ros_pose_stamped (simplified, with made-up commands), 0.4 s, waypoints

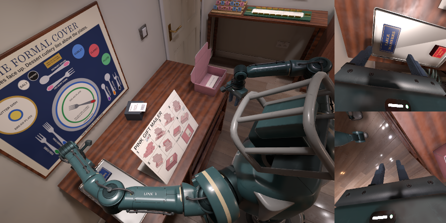R 460 -209 173, 1 0 -100, 99 13 1, 32. L 450 641 139, -1 0 -100, -83 -56 1, 96. Base. Camera -82 354 978, 63 -19 -76, -41 -91 -11
right_pose: {position: {x: 0.4596, y: -0.2090, z: 0.1727}, orientation: {x: 0.659, y: 0.752, z: 0.001, w: 0.003}}
right_gripper: {position: 0.0324}
left_pose: {position: {x: 0.4503, y: 0.6410, z: 0.1390}, orientation: {x: 0.883, y: -0.468, z: -0.003, w: 0.002}}
left_gripper: {position: 0.0962}
base: {forward: 0.0000, left: 0.0000, turn_left: 0.000}

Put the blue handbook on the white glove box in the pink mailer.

right_pose: {position: {x: 0.4595, y: -0.2089, z: 0.1724}, orientation: {x: 0.659, y: 0.752, z: 0.001, w: 0.003}}
left_pose: {position: {x: 0.4503, y: 0.6468, z: 0.0680}, orientation: {x: 0.884, y: -0.468, z: -0.002, w: 0.000}}
base: {forward: 0.0001, left: -0.0002, turn_left: 0.000}
